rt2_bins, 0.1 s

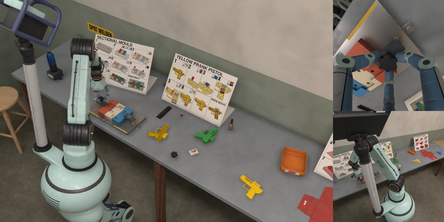R 373 276 76, 0 -1 -100, 97 26 -1, 29, tips 0 -25 146, 18 12 146, -18 12 146. Base. Camera -675 -956 1444, 59 42 -68, 58 -82 0

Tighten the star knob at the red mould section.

0 128 128 128 128 127 82 229 128 128 128 129 127 128 127 127 128 128 128 128
